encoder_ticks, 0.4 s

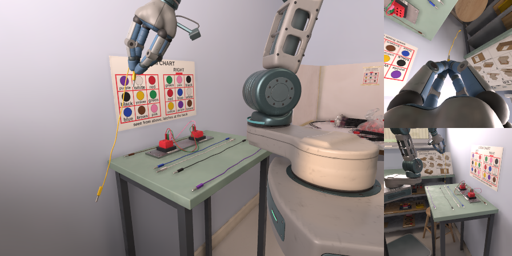R joints 52 -68 -25 112 14 62 -51, 495 -83 1169, 51 3 -86, 51 79 34, 0, tips 0 -8 160, 9 0 161, 0 11 160, -11 0 161. Torso joints 578. Base. Camera 239 434 1120, 22 -95 -22, -98 -22 -4
2635,1273,1760,3325,2209,2755,1472,0,0,-8,160,9,0,161,0,11,160,-11,0,161,578,0,0,2048

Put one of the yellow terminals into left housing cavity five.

2860,1350,1868,3396,1833,2637,1399,0,0,7,152,-13,0,148,0,-10,149,12,0,148,578,0,0,2048
